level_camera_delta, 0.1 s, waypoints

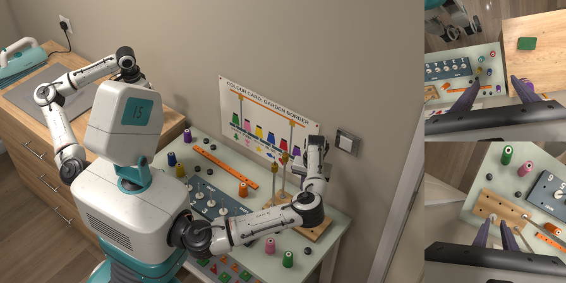R 268 1417 1131, -1 100 0, -93 -1 37, 30. L -337 1229 1418, 6 100 6, -75 0 67, 90. Base. Camera 1554, -4 70 71, 100 6 0

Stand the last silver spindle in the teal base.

R510509509501499498500 L500500500 B500500500
